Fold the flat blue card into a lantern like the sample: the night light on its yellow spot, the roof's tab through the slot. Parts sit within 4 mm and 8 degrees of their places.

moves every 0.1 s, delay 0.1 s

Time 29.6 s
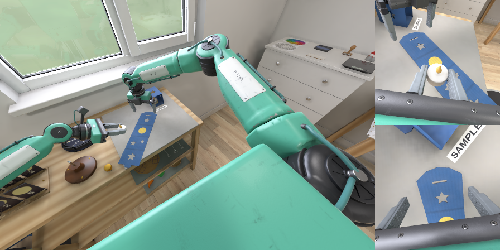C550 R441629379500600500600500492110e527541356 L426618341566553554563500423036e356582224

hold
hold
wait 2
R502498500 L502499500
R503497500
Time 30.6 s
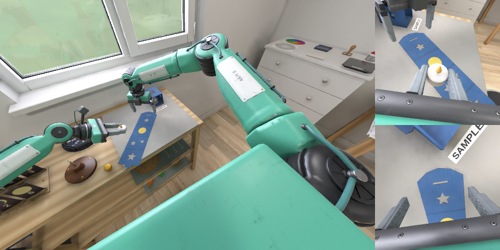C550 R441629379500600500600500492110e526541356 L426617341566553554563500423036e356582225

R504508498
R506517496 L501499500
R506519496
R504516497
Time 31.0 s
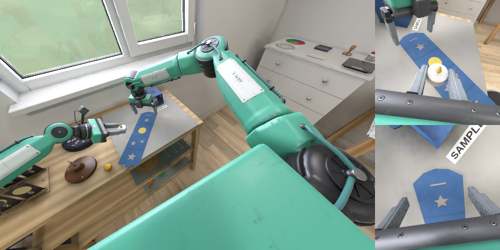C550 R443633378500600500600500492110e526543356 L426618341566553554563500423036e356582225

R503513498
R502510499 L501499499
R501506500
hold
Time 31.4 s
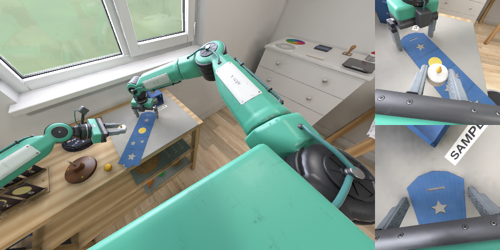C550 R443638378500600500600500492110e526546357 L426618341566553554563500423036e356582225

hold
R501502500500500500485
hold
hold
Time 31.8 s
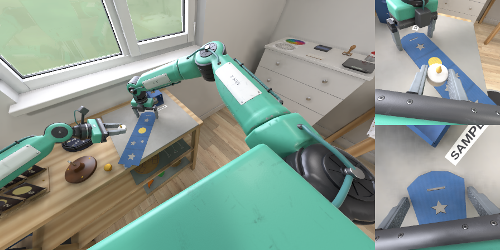C550 R443638378500600500600500492099e526546357 L426618341566553554563500423036e356582225

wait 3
R501490498
R501480494500498500500
R498478479500490500500
R495486465500482500500 L503499499
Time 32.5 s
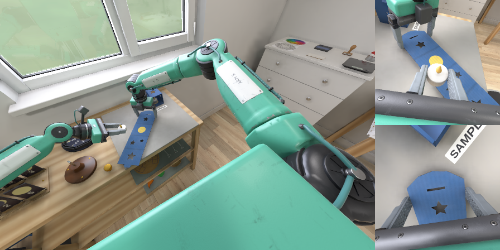C550 R443635377500600500600500493099e527544356 L426618341566553554563500423036e356582225

R496493473500475500500 L511503503
R501498492500471500500e498501500 L521508509
R507506516500473500500 L533513515
R510512532500478500500 L541515519
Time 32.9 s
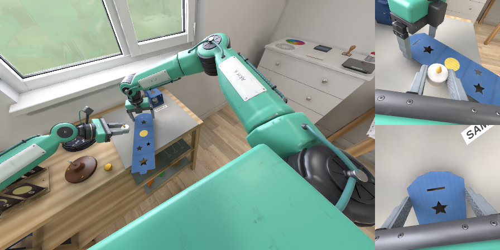C550 R442631368500600500596500527099e528541357 L431619343566553554563500422036e358583229

R509516528499486500500 L544516519
R506516516500493500500 L542515518e519506535
R502510505 L534512514e517504529
L525509510e514504522
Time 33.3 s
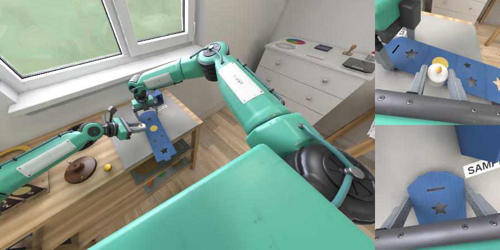C550 R445638378500600499587500549099e529547357 L448627351566553553563500422036e364586242

R501500499 L514505505e508504512
Le503502504
hold
hold
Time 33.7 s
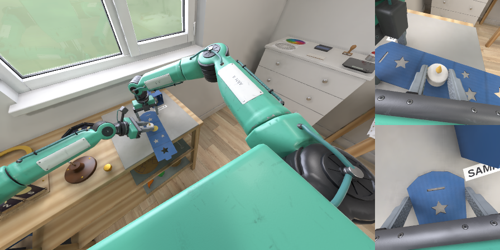C550 R445638379500600500587500549099e528548357 L455630354566553554563500423036e367586248

hold
hold
L505504505
L509510510
L509512508
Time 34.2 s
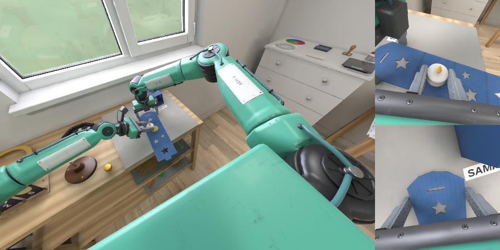C550 R445639379500600500587500549099e529548358 L455630355566553554563500423036e368587249

L505510504500500500512
L502505501
hold
hold
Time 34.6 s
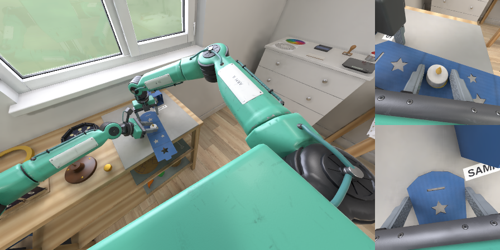C550 R445639379500600500587501549099e529548357 L457635358566553553563500422048e371590252

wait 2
L492499494
L484498489500500500493
L480499487
L483500488500501500473
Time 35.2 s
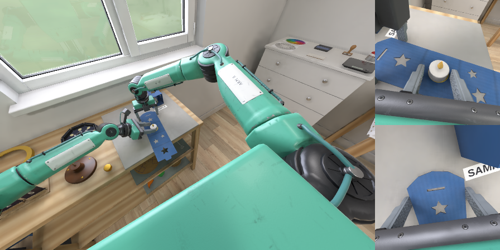C550 R445639378500600500587501549099e528548357 L454634356566553554563500423047e369590248

L489504492
L496507497500500500493
R501497499502500500500 L500506499
R501493498503500501500 L501504499
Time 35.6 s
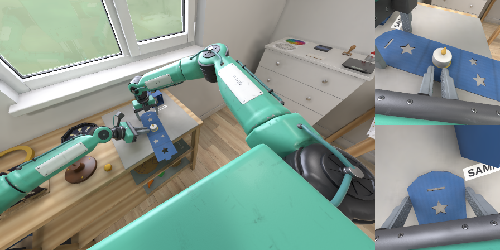C550 R445639379500600500587501549099e529548358 L449636353566553553563500422014e367592244

R502488497504500502500
R502484495505500503500
R504480492507500504500
R505478489509499505500
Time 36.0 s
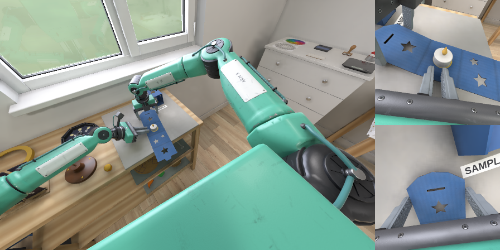C550 R445635378497600507588500548100e531543358 L449636353566552554563500422014e367592243

R507479485509499505500
R509481482509499505500
R510485479510499505500
R511489478510499506500
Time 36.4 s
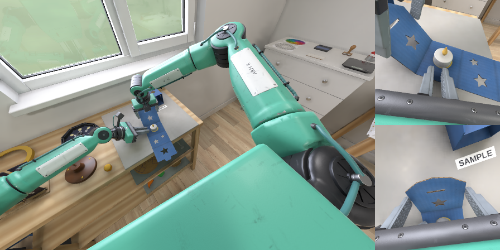C550 R448627374488597522588499548100e538533358 L449636353566552554563500422014e367593243

R511494477509499505500e508485497
R511498478508499505500e504488497
R509501480506498504500e503496499
R507503484505498503500e506506503
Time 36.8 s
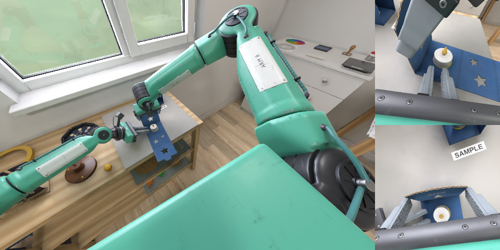C550 R452623366480590538588499547100e542525356 L448636353566552554563500422014e367593244

R505503488503498502500e507514505
R504503491502498502511e507514505
R502503494e504510503
Le501499503
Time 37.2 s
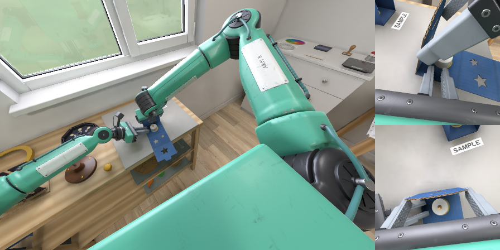C550 R455623361476586544588500548107e544528358 L448636353566552554563500422014e367593244

hold
R500499500500500500500
hold
hold
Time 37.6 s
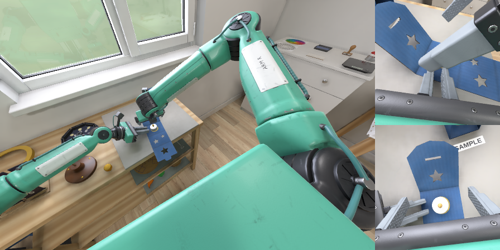C550 R455624360476586544587500549110e545529358 L448636353566552554563500422014e367592244

hold
hold
hold
R500500499
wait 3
R510496494495493501492
R521493489489486502480
R531489485484480504500
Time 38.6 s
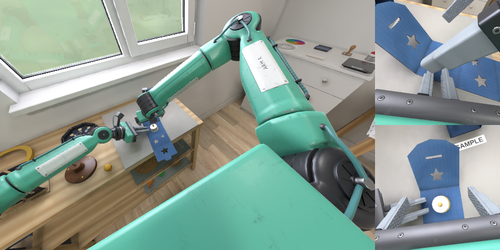C550 R456623359474588540585501552102e548528358 L449636353566552554563500422014e367592244

R536488481482476505488
R538488479480476506500
R537489477479477506488 L501504499
R535494474477480508500
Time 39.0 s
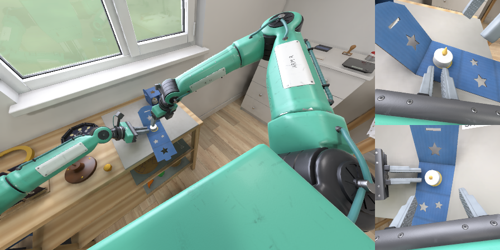C550 R470619352460591506564523574078e576529357 L448636353566552554563500422014e366592244

R532498472475484510492
R525502475477490509500
R518505478481495508500
R514506480483497507500e522541492
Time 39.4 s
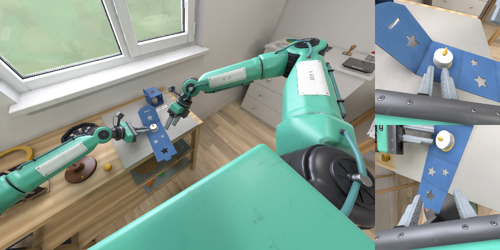C550 R482617343452583470542551574058e598544353 L448636353566552554563500422014e366592244

R511506482484498506492e521550490 Le502500503
R510506485486499505500e518551488
R508505487488500504500e515550486
R507505488489500504500e513549484
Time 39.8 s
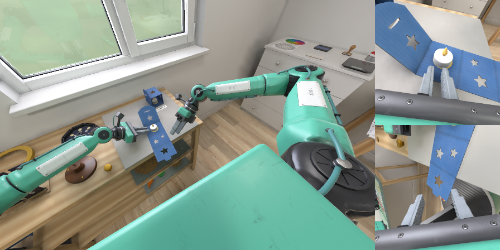C550 R489620334446566448533574559050e607563348 L448636353566552554563500422014e366592244

R507505488489500504500e511548482
R507505488489501504491e509546480
R506506489489501505500e508547477
R506508489489502505500e506548474
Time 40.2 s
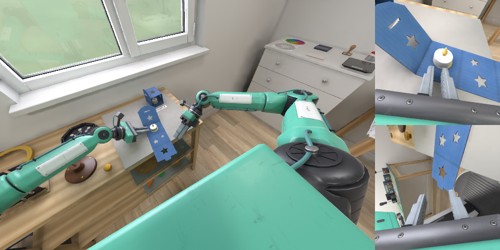C550 R492622330443554438529584546041e613583341 L448636353566552554563500422014e366592244

R506509490489502505500e504548471
R506509490489503506500e502547468
R505509490489503506494e500545467
R502513493490505507500e496551459
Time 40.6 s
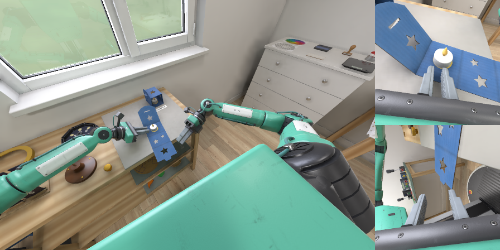C550 R495626326437538433523592531041e616603328 L448636353566552554563500422014e366592244

R499520496490509509500e488562445
R497525498489512510500e479568431
R491523497489514510494e471562429
R481517493491515510500e465551435
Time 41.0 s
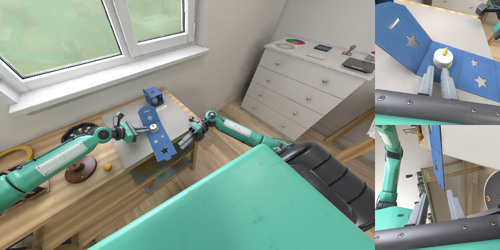C550 R495634324426519436514598514035e612627305 L448636353566552554563500422014e366592244

R474509490493513509496e466538448
R472502489495510507500e472524463
R479498491497507505500e481513479
R490498495e492505491
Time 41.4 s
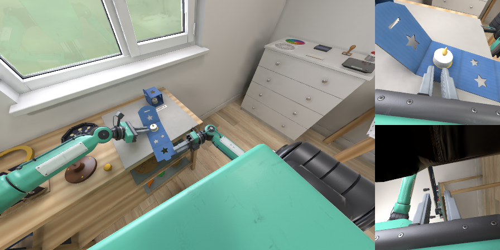C550 R486639321413502450502600501025e599644282 L448636353566552554563500422014e366592244

Re498502499
hold
hold
R499498501500500500492
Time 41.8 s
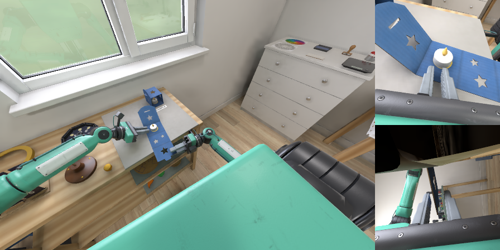C550 R484638320412500453500600500025e597646280 L448636353566552554563500422014e366592244

R499497502
R499498501500500500493
R500499500
R500496500497500498497
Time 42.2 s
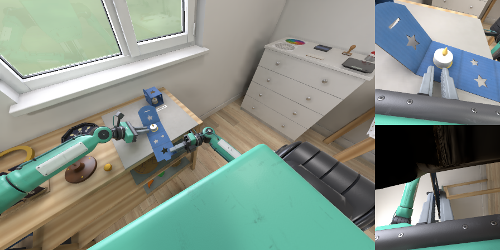C550 R483638321412500453500600500010e597646280 L448636353566552554563500422014e366592244

R500492500493500496500
R500488500488500494497
R499484501483500492500
R498479503478500489500
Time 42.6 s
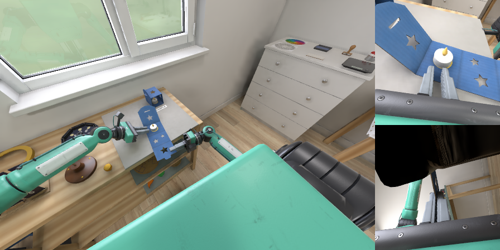C550 R483635321412500453506599490001e598645282 L448636353566552554563500422014e366592244

R498476505475500487500
R496475508473500486500
R495477509472500486500
R494477511472500486500
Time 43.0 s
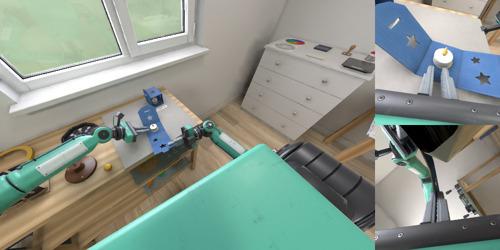C550 R482627323412500453521590461001e601641290 L448636353566552554563500422014e366592244

R493478513472500486500
R493480515472500486500
R492482516472500486500
R491484517472500487500
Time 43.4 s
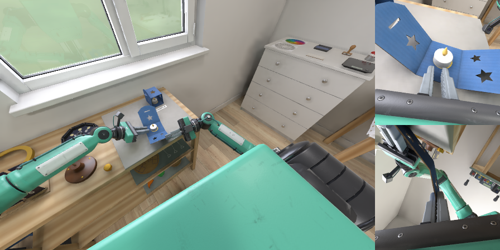C550 R479617328412501453540555427001e601636302 L448636353566552554563500422014e366592244

R491486518472500487500
R490488519472501487500
R490490520472501486500
R490492521472501487500
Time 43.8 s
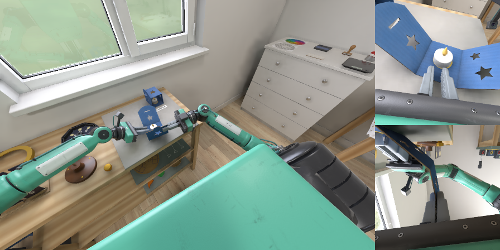C550 R475611336412501452548511413001e599631313 L448636353566552554563500422014e366592244

R490494521473501487500
R490497521473501486500
R490499521473501486500
R490502520473501486500
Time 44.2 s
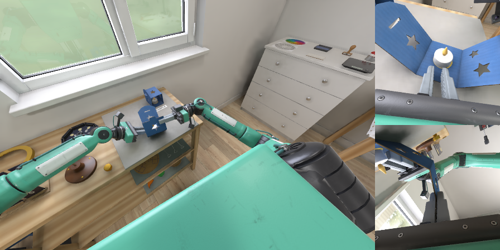C550 R471608344412501452546471416001e595626322 L448636353566552554563500422014e367592244

R491504519473501486500
R491507519473501486500
R491508518474502487500 L500503498
R492510517475502487500 L496497496499501501500
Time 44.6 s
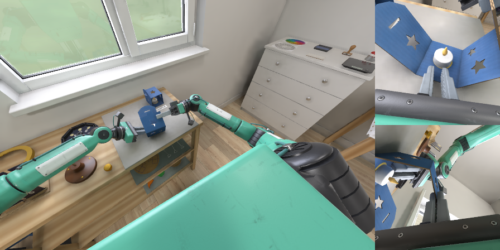C550 R466609353413500451533427440001e591622329 L448636353566552554563500422014e367592244

R492512516475501487500 L489491495
R494513513476501487500 L476488504500501500500
R495514510479501488500 L465490517
R496513508483501490500 L463493534
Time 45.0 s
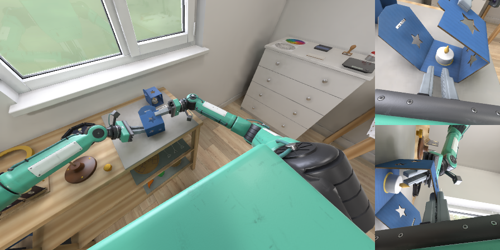C550 R462613360412499452516405473001e587619333 L443633353567553553562500421014e365591242

R497511506487500492500 L469495546
R498510503490500494500 L485497547
R499508501494500496500 L502496538e522497534
R500505499498500498500 L515494517
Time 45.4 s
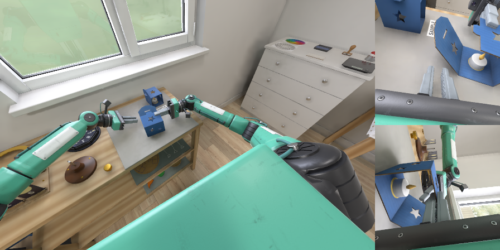C550 R461617363412499453503400496001e585618335 L430631370567553552561500421014e372593251

L520491497
L517491485
L512491482
L507495488
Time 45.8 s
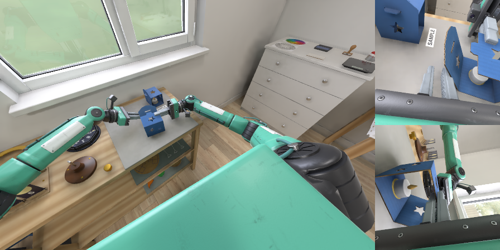C550 R461618363412499453501400499001e585618335 L437628372567553552562500421014e373591254

L502498495
R501503498
hold
hold
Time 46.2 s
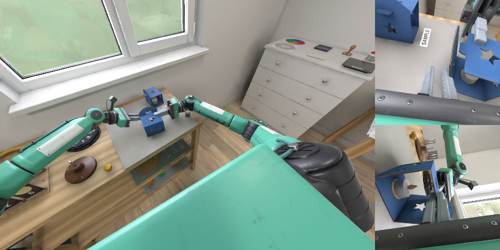C550 R461618363412499453501400499001e585618335 L439627369567553552562500421014e371590252

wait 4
R501503497 L500499498
R502503496501500500500 L501499497
L501499497
R501503497502500500500 L501499497
L502499496
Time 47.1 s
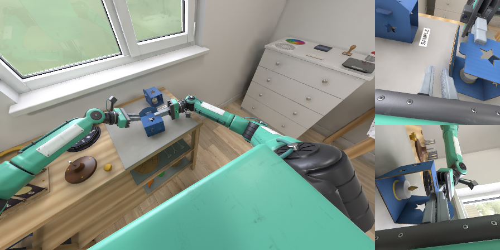C550 R461618363412499453501400500001e585618335 L439627368567553552562500421014e371590252

L503499494
L503500493
L503500493
L503500494
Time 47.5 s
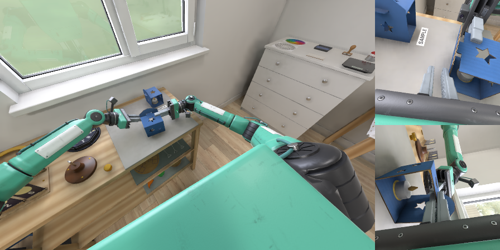C550 R461618363412500453501400500001e585618335 L440627367567553552562500421014e370590251

L503500495
L502500496
hold
L500500500
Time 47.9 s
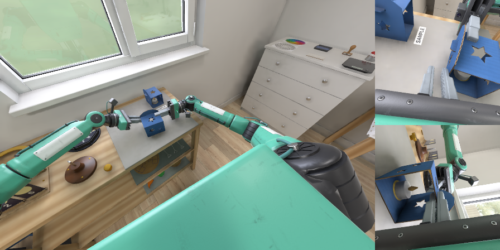C550 R461618363412500453501400500001e585618335 L441627365567553553562500421014e369590250

L499500502
L498500505
L497500506
L498500504
